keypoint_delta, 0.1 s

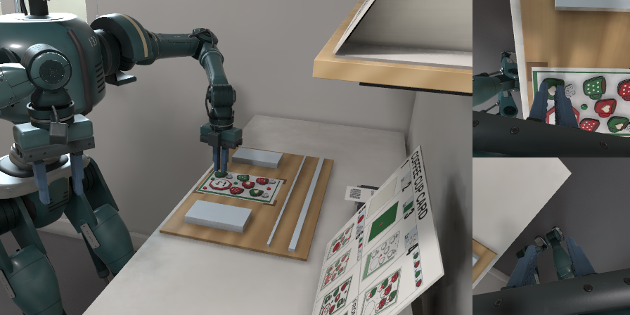R -281 368 695, -1 100 0, -78 -1 -63, 45. L -28 552 1215, 0 100 -1, 88 0 -48, 12. Base. Camera 588, 1 39 92, 100 -3 0

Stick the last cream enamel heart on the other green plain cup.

L501504501496500501505500497
